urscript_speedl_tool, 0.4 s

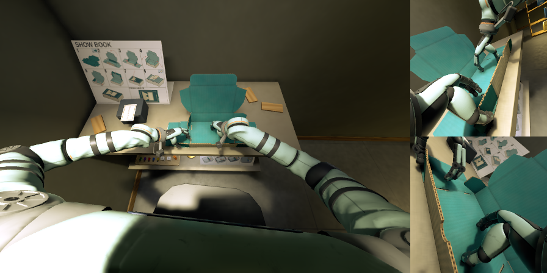R 53 589 334, -1 100 1, -50 -1 87, 60, tips 12 3 104, 18 75 105, 3 76 105. L -106 572 285, 31 95 -6, -66 17 -73, 45, tips 13 -11 105, 18 -68 105, 3 -69 105. Base. Head 6 56. Camera 604, -1 88 48, 100 1 0

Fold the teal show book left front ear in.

speedl(in_tool([0.000, 0.000, 0.000, 0.00, 0.00, 0.00]), a=5) # right
rq_move(67) # right
set_thumb([0.000, 0.000, 0.000]) # right
set_index([0.000, 0.000, 0.000]) # right
set_middle([0.000, 0.000, 0.000]) # right
speedl(in_tool([-0.027, -0.089, -0.002, 0.00, 0.00, 0.00]), a=5) # left
rq_move(112) # left
set_thumb([0.000, 0.000, 0.000]) # left
set_index([0.000, 0.000, 0.000]) # left
set_middle([0.000, 0.000, 0.000]) # left
set_base([0.000, 0.000, 0.000])
set_head([0.00, 0.00])
